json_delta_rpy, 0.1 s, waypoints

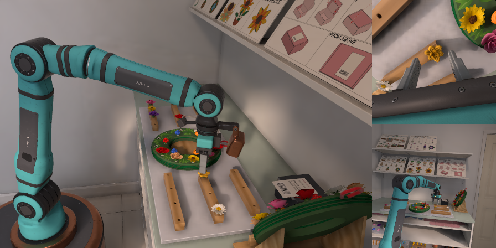R 711 -135 931, 0 0 -100, 18 98 0, 54. Base. Camera 629 -953 1499, 2 89 -46, 100 0 4

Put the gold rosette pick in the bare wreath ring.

{"arm": {"position": {"x": 1.4, "y": -0.7, "z": -31.2}, "rotation": {"roll": -0.1, "pitch": -0.1, "yaw": -0.5}}, "base": {"forward": 0.0, "left": 0.9, "turn_left": 0.0}}
